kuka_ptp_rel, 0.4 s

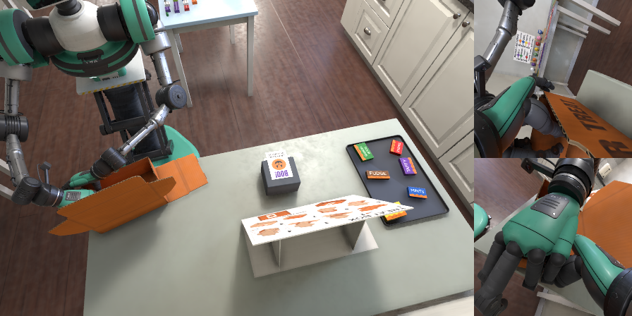R joints 51 26 -37 74 73 -80 -63, 558 -114 44, 7 -3 -100, 7 100 -2, 32, tips 15 22 124, 24 69 125, 6 69 125, -10 41 55, -22 39 59. L joints 44 7 -48 78 72 -55 -87, 506 -152 44, 43 -40 -81, 40 89 -22, 90, tips 16 8 123, 24 -97 125, 6 -97 125, -10 -41 68, -22 -39 60. Torso joints 255. Base. Camera 1030 303 927, -50 11 -86, 28 96 -4

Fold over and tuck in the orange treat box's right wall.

R: PTP_REL {A1 0.17, A2 -0.23, A3 -0.08, A4 -0.54, A5 -0.04, A6 0.08, A7 -0.24}
R: GRIP(29.4)
R: SET_thumb({thumb_x 1.1, thumb_y 2.1, thumb_z -0.1})
R: SET_ring({ring_x -0.9, ring_y 0.2, ring_z 5.4})
L: PTP_REL {A1 0.05, A2 -0.06, A3 0.05, A4 -0.19, A5 0.10, A6 -0.03, A7 -0.14}
L: GRIP(75.1)
L: SET_thumb({thumb_x -0.6, thumb_y -4.0, thumb_z 0.2})
L: SET_ring({ring_x -0.3, ring_y 0.5, ring_z -1.4})
